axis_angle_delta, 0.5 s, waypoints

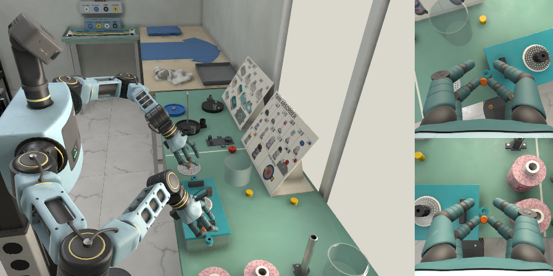R 496 -225 135, 57 0 -82, 0 -100 0, 29, tips 18 -23 131, 19 23 131, -19 14 129, -19 -14 130. L 502 89 149, 55 -17 -82, -31 -95 -1, 30, tips 18 23 131, 19 -23 131, -19 -14 130, -19 14 130. Base. Camera 334 -891 885, 19 82 -54, 98 -20 3

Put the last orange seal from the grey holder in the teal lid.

right position: 0.0 0.1 0.1; rotation: 0.40 -0.72 0.57 0.2; gripper: 3.0; thumb: 0.0 0.0 0.0; index: 0.0 0.1 0.0; middle: 0.0 -0.1 0.0; ring: 0.0 0.2 -0.1
left position: -0.2 -0.5 -1.4; rotation: -0.24 0.05 -0.97 2.2; thumb: 0.0 0.0 0.0; index: 0.0 0.0 0.0; middle: 0.0 0.3 -0.1; ring: 0.0 -0.4 -0.1
base: 0.0 0.0 0.0
